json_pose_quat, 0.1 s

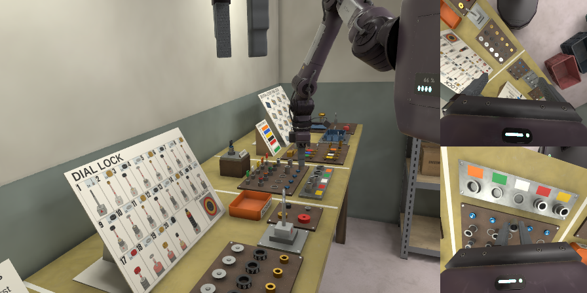R 54 -596 68, 0 -1 -100, 41 91 0, 21. L 512 -5 476, 0 0 -100, 0 100 0, 110. Base. Camera 673 413 471, -28 -92 -27, -95 31 -6
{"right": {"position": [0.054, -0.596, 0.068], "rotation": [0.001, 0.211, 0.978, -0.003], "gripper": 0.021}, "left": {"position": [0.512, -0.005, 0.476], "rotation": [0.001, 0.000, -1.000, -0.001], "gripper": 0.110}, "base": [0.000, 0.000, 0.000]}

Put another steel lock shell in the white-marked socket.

{"right": {"position": [0.026, -0.569, 0.063], "rotation": [0.002, 0.256, 0.967, 0.002], "gripper": 0.000}, "left": {"rotation": [0.000, 0.000, -1.000, 0.000]}}
